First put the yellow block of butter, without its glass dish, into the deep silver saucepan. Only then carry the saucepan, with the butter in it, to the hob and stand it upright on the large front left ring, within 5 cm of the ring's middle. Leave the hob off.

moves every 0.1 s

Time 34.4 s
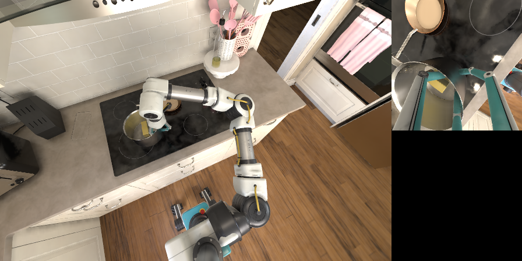C564 R453679338487597518534522408000t500495696i509506698m499502695e544632337

R455512483501491502500
R469518488501494503500
R485523493
R494524497
R499520498
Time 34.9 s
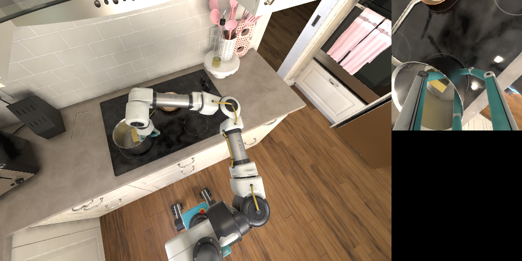C564 R438688333485598517543521412000t500495696i509506698m499502695e534636337

R500515499
R500508498e506505502
R500505498e506504502
Re504501501
hold
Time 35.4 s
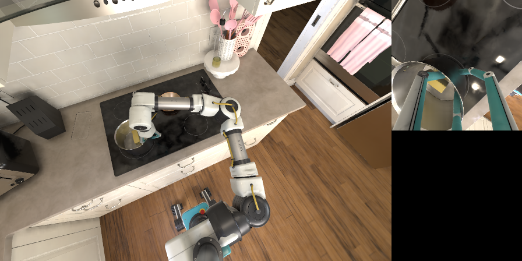C564 R438692333484597517543522412000t500495696i508506698m499501695e534638338

hold
hold
R500497499
hold
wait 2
R500497498
